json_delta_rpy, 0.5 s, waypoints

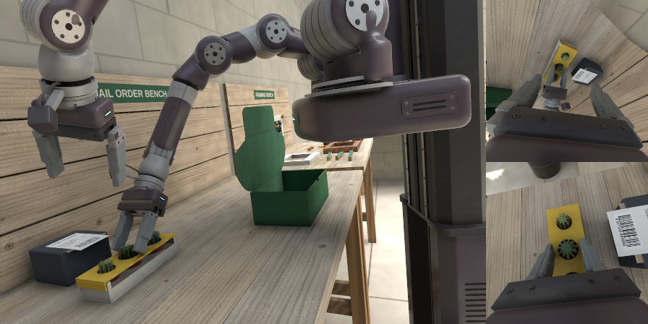R 520 151 64, 16 63 -76, 97 -24 0, 50. L 487 275 245, 27 -35 -90, 96 10 26, 94. Base. Camera 151 720 301, 18 -97 -15, -98 -16 -13

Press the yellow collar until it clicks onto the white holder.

{"right": {"position": {"x": -0.2, "y": 0.3, "z": -14.7}}, "left": {"position": {"x": -0.8, "y": -0.4, "z": 0.4}, "rotation": {"roll": 0.1, "pitch": 0.0, "yaw": 0.0}}}
